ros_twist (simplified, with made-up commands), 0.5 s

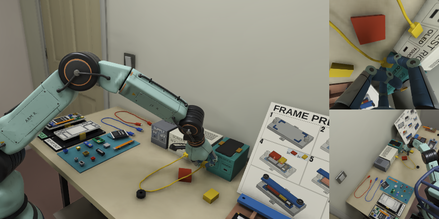R 537 -353 62, 47 4 -88, 88 7 47, 26, tips 0 28 102, 16 6 142, -17 6 143. Base. Camera -98 -731 565, 68 64 -37, 70 -71 6

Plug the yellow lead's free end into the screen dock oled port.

twist: {linear: {x: 0.011, y: -0.014, z: -0.004}, angular: {x: 0.04, y: 0.14, z: -0.03}}
gripper: {position: 0.011}
thumb: {thumb_x: 0.000, thumb_y: 0.000, thumb_z: 0.000}
index: {index_x: 0.000, index_y: 0.000, index_z: 0.000}
middle: {middle_x: 0.000, middle_y: 0.000, middle_z: 0.000}
cmd_vel: {linear: {x: 0.000, y: 0.000}, angular: {z: 0.000}}
